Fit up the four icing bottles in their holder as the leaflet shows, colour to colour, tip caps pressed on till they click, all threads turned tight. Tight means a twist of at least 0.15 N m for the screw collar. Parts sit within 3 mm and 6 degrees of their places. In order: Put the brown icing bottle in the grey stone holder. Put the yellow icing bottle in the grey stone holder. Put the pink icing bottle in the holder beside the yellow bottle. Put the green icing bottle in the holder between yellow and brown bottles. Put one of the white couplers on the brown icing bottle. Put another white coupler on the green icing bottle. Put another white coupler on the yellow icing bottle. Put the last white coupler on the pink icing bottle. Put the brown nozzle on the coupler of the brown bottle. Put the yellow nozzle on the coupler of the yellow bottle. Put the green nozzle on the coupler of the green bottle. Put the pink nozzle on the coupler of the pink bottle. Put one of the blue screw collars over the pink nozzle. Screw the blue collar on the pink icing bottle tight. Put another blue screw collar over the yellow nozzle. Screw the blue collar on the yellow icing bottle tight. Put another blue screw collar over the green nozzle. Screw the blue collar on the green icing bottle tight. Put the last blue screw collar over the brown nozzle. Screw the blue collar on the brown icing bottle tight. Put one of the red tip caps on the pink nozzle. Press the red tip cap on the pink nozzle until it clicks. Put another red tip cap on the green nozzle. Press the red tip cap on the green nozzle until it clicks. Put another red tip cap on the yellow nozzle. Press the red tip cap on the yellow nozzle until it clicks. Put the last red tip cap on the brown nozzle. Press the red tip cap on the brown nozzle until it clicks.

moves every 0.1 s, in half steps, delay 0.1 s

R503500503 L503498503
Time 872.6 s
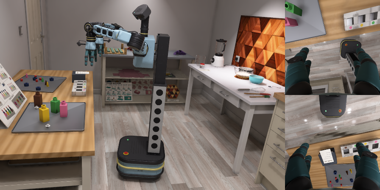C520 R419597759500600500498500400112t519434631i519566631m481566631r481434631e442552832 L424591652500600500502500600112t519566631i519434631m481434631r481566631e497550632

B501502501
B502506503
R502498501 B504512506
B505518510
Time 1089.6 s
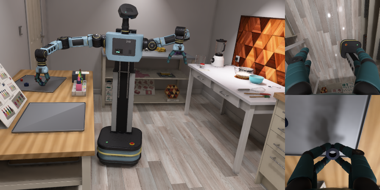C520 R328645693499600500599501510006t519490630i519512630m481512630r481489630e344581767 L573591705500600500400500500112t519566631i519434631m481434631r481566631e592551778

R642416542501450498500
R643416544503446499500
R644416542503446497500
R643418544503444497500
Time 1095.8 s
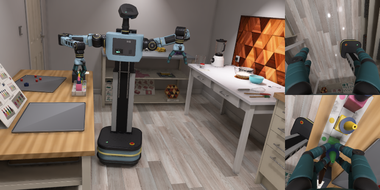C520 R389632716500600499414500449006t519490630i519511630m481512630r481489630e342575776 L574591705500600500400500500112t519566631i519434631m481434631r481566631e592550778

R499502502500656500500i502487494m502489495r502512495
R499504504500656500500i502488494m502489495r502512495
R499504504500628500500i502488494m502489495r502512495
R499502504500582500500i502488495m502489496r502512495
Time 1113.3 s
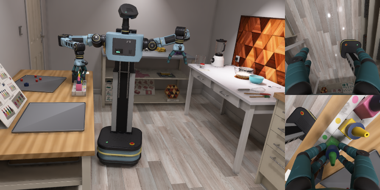C520 R389634716500600499447499415027t519478631i519522631m481522631r481478631e342577776 L574591705500600500400500500112t519566631i519434631m481434631r481566631e592550778

R499498502501348498500
R499498502500348500500
R499500502500348500500
R499500502500348500500
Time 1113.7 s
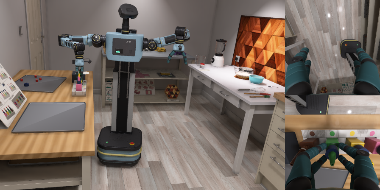C520 R389634716501600500530500405027t518479631i519522631m481522631r481478631e342577776 L574591705500600500400500500112t519566631i519434631m481434631r481566631e592550778

R499500502500348500500
R499498502500348500500
R499498502500348500500
R501498503500348500500
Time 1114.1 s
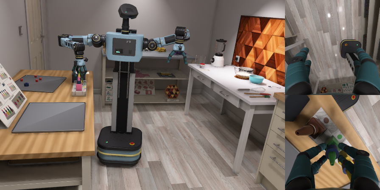C520 R389634715501600500592499461027t518479631i519522631m481522631r481478631e342577776 L574591705500600500400500500112t519566631i519434631m481434631r481566631e592550778

R501500503500348500500
R499500502500348500500
R499500502500348500500
R499498502500348500500
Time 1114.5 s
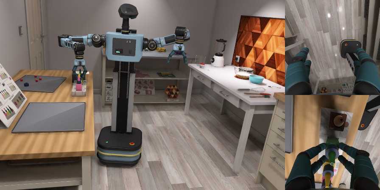C520 R389634716500600501589499545027t518479631i519522631m481522631r481478631e342578776 L574591705500600500400500500112t519566631i519434631m481434631r481566631e592550778

R499498502500348500500e499496497
R499498502500348500500
R499498502498356499500
R499500502498396499500
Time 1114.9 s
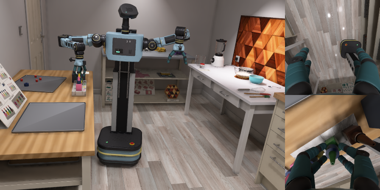C520 R389634715500600501523499597027t518479631i519522631m481522631r481478631e342578775 L574591705500600500400500500112t519566631i519434631m481434631r481566631e592550778

hold
hold
hold
hold
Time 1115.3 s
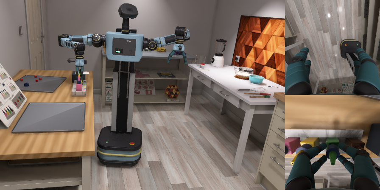C520 R389634715500600500478500598027t518479631i519522631m481522631r481478631e342577776 L574591705500600500400500500112t519566631i519434631m481434631r481566631e592550778

R499498502500500500500
hold
Rt500504500i500490500m500490500r500510500
R499500502500504500500
R499500502500516500500t500504500i500496500m500495500r500504500
R499500502500536500500t500504500i500496500m500496500r500504500
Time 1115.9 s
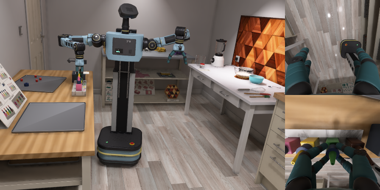C520 R389634715500600500479500598017t518482631i519515631m481515631r481485631e342577776 L574591705500600500400500500112t519566631i519434631m481434631r481566631e592550778

R499500502500568500500t500504500i500501500m500501500r500499500
R499500502500602500500t500504500
R499500502500626500500t500502499i500496498m500495498r500504498
R499500502500640500500t500506497i500488495m500487495r500512495
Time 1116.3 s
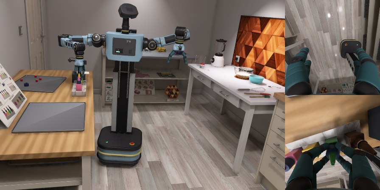C520 R389634715500600501519499598013t518486631i519515631m481516631r481485631e342577776 L574591705500600500400500500112t519566631i519434631m481434631r481566631e592550778

R499500502500644500500t500510495i500481492m500480491r500519492
R499500502500646500500i500482492m500481492r500518492
R499500502500646500500t500509496r500518492
R501500503500646500500m500484493
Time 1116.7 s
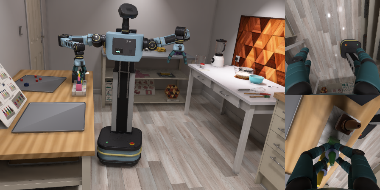C520 R389634715500600501584500553007t519488629i519511630m481511630r481488630e342577776 L573591705500600500400500500112t519566631i519434631m481434631r481566631e592550778

R501500503500646500500i500485493
R499500502500646500500r500518492
R499500502500646500500
R499500502500646500500
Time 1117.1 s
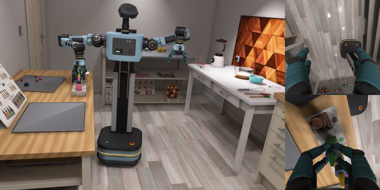C520 R389634715500600500597500474007t519488629i519511630m481511630r481488630e342577776 L574591705500600500400500500112t519566631i519434631m481434631r481566631e592550778

R499500502500646500500
R499500502500646500500
R499500502500634500500
R499500502500616500500
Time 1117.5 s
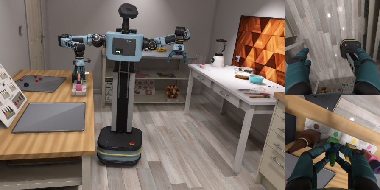C520 R389634715500600500546500411007t519488629i519511630m481511630r481488630e342577776 L574591705500600500400500500112t519566631i519434631m481434631r481566631e592550778

R499500502500598500500
R499500502498590499500
R501500503498586499500
R501500503498584499500
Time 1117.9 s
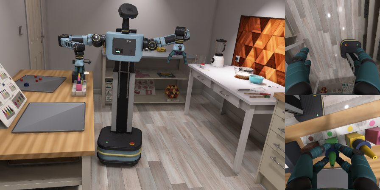C520 R389634715500600500490500401007t519488629i519511630m481511630r481488630e342577776 L574591705500600500400500500112t519566631i519434631m481434631r481566631e592550778

R501500503501584498500
R499500502501584498500
R499500502500584500500
R499500502500584500500
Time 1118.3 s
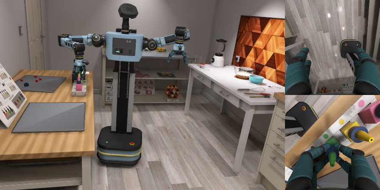C520 R389634716500600500445500417006t519488629i519511630m481511630r481488630e342577776 L573591705500600500400500500112t519566631i519434631m481434631r481566631e592550778

R501500503498584499500
R501500503498584499500
R502500501500576500500
R499500502500476500500
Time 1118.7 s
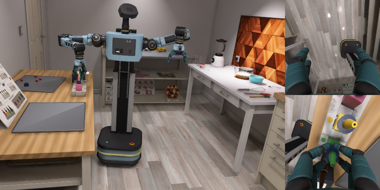C520 R389634716500600499413500450006t519488629i519510629m481512630r481490630e342577776 L573591705500600500400500500112t519566631i519434631m481434631r481566631e592550778

hold
hold
hold
hold
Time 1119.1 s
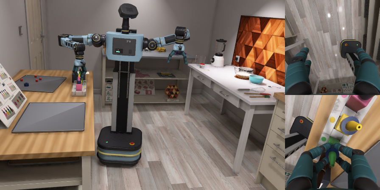C520 R389634716500600500422500437006t519489629i519511630m481510630r481489630e342577776 L574591705500600500400500500112t519566631i519434631m481434631r481566631e592550778

Rt499507498i501485493m501485493r501517491
R499498502t499503499i500492497m500492497r500509496
Rt500500499i500501500m500501500r500501500
Rt500498500i500502500m500502500r500498500
R499498502t500496500i500504500m500504500r500496500
R499494502t500488501i500511500m500513500r500488500
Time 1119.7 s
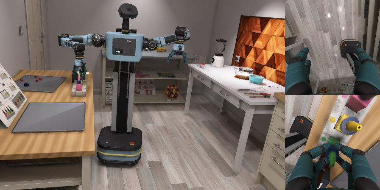C520 R389634716500600500422500437009t520488629i519513630m481512630r481487630e342577776 L574591705500600500400500500112t519566631i519434631m481434631r481566631e592550778

R499486502t499475501i500524500m500526500r500475500
R499468502t499477501i500526500m500526499r500475499
R499444502t499488501i500515500m500515500r500486500
R499416502i500505500m500504500r500496500
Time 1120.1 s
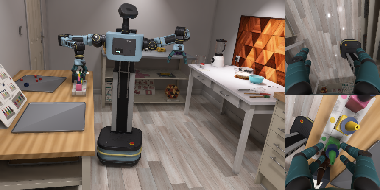C520 R389632716500600499422500437048t519467630i519531631m481532631r481468631e342576776 L574591705500600500400500500112t519566631i519434631m481434631r481566631e592550778

R499394502i500499501
R499388502
R499396502
R499422502i500499500
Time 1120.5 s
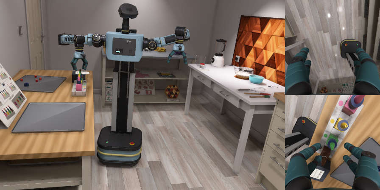C520 R389617716500600499422499437055t518464631i519536631m481536631r481464631e342576775 L574591705500600500400500500112t519566631i519434631m481434631r481566631e592550778

R499456502
hold
R499494504502500501500
hold
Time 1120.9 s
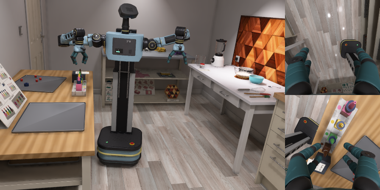C520 R389607716500600499422500437054t518465631i519535631m481536631r481464631e343578772 L574591705500600500400500500112t519566631i519434631m481434631r481566631e592550778

hold
R499500502
hold
hold
B503501500
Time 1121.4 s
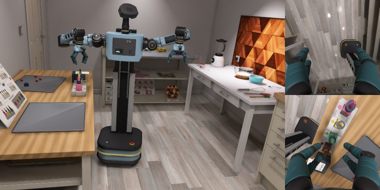C520 R389607716500600500422500437054t518465631i519535631m481536631r481464631e343578771 L574591705500600500400500500112t519566631i519434631m481434631r481566631e592550778

B512502501
B526505502
B539507503
B548509504
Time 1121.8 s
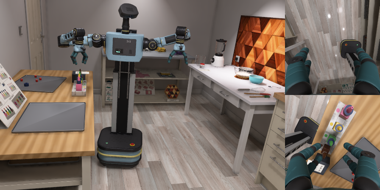C520 R390607710500600499423500437054t518465631i519535631m481536631r481464631e344578766 L575590701500600499400500500112t519566631i519434631m481434631r481566631e593550773

B552510505
B552510505
B548509504
B541508503
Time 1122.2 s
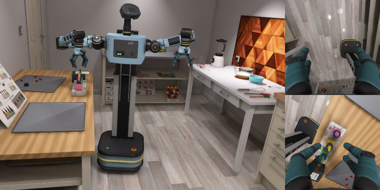C520 R396607686500600500423500436054t518465631i519535631m481536631r481464631e348578744 L581591679500600500400500499112t519566631i519434631m481434631r481566631e598550755

B529506502
B515503501
hold
hold
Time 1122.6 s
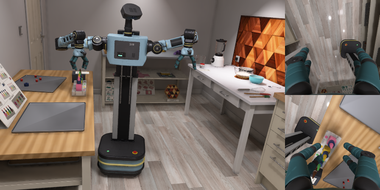C520 R399607675500600500424500435054t518465631i519535631m481536631r481464631e351578731 L583591669500600500400500498112t519566631i519434631m481434631r481566631e601551743

hold
hold
hold
hold
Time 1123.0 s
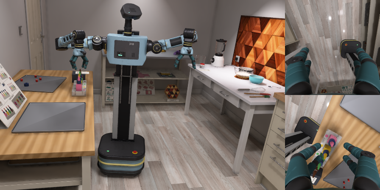C520 R398607677500600500424500435054t518465631i519535631m481536631r481464631e351578731 L583591670500600500400500498112t519566631i519434631m481434631r481566631e600550743

hold
hold
R471508512
R441520519
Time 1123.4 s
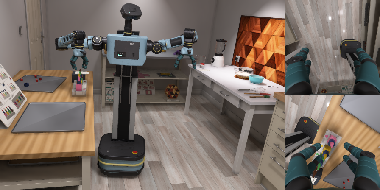C520 R398607677500600500424500435054t518465631i519535631m481536631r481464631e351578731 L583591670500600500400500498112t519566631i519434631m481434631r481566631e600550743

R402532529
R378538539e513360636
R358542544e527382624
R346546547
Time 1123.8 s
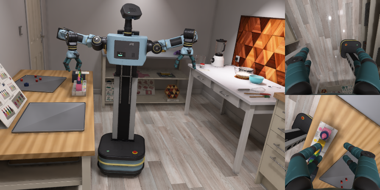C520 R383613681500600501424500435054t518465631i519535631m481536631r481464631e350561747 L583591670500600500400500498112t519566631i519434631m481434631r481566631e600550743

R342550548
R339552549
R339552549
R341552550
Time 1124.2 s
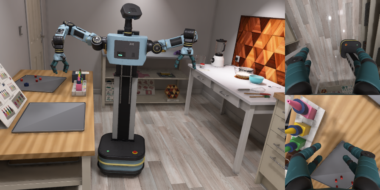C520 R357621688501600500424501435054t518465631i519535631m481536631r481464631e355550762 L583591670500600500400500498112t519566631i519434631m481434631r481566631e600550743

R341552550
R341552550
R341552550
R344552548
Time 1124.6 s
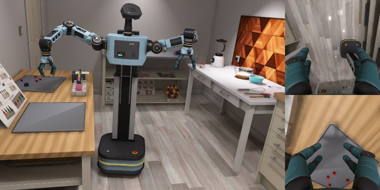C520 R331630696501600500424501435054t518465631i519535631m481536631r481464631e356550765 L583591670500600500400500498112t519566631i519434631m481434631r481566631e600550743

R346552547
R354550543
R368548539
R384544534
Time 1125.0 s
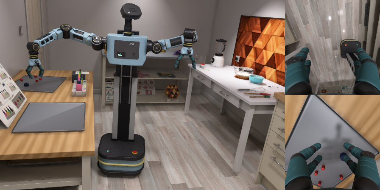C520 R305638704501600500424501435054t518465631i519535631m481536631r481464631e352556760 L583591670500600500400500498112t519566631i519434631m481434631r481566631e600550743

R405540528
R424536522
R449534515
R470530507
